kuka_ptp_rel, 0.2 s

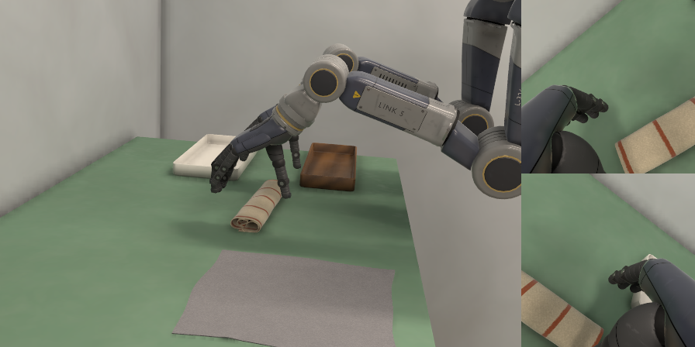R joints -5 8 -7 101 -3 -70 14, 496 -115 858, 3 9 -100, 100 1 3, 96, tips 24 -4 126, 21 107 124, 4 110 125, -13 113 120, -29 106 101. L joints -53 16 47 97 -6 -70 -2, 506 94 857, 1 -8 -100, -99 10 -2, 96, tips 15 12 123, 21 -104 125, 4 -106 126, -12 -106 121, -28 -104 102. Torso joints 622. Base. Camera 362 1134 1176, 12 -96 -27, -99 -14 5

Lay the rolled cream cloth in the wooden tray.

R: SET_thumb({thumb_x -6.2, thumb_y -4.4, thumb_z -2.5})
